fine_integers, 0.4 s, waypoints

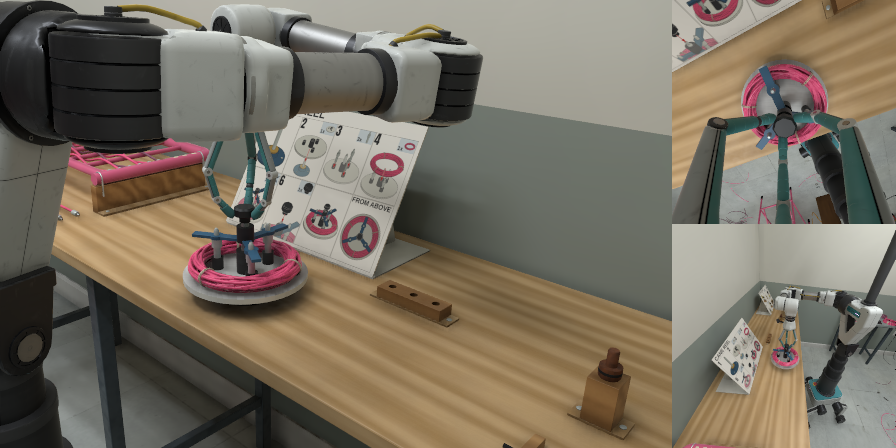R 454 -35 152, 0 0 -100, -92 -39 0, 30, tips 0 -20 199, 19 11 199, -20 10 199. Camera -394 -666 522, 83 44 -35, 48 -88 2
45429,-3523,15208,-26157,17319,23,3021,0,-2000,19902,1885,1149,19927,-2026,965,19944

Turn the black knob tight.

45356,-3639,15222,-13316,28443,29,1518,0,-747,19537,172,327,19343,-225,266,19344
